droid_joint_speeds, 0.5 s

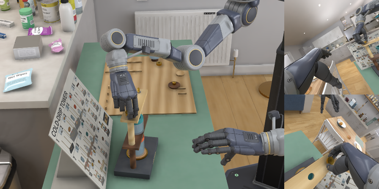R joints 20 75 24 39 11 -103 -73, 632 -380 272, -2 -2 -100, 67 74 -3, 21, tips 15 29 124, 24 65 125, 6 65 125, -10 40 63, -21 39 57. L joints 4 63 -36 39 107 -47 -67, 712 -67 288, 26 -68 -69, -43 56 -71, 96, tips 15 12 123, 21 -106 124, 4 -106 125, -13 -107 122, -28 -104 102. Torso joints 621. Base. Camera 1501 203 1013, -72 -44 -54, -50 86 -3

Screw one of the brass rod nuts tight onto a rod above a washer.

[-0.44, -0.45, 0.03, 0.99, -0.78, 0.37, 1.73, 0.93, 0.000, -0.003, 0.003, 0.000, -0.003, -0.001, 0.000, -0.003, 0.000, 0.000, 0.002, -0.011, -0.001, 0.002, -0.007, 0.00, 0.00, 0.00, 0.00, 0.00, 0.00, 0.00, 0.00, 0.000, 0.000, 0.000, 0.000, 0.000, 0.000, 0.000, 0.000, 0.000, 0.000, 0.000, 0.000, 0.000, 0.000, 0.000, 0.001, 0.000, 0.000, 0.000]
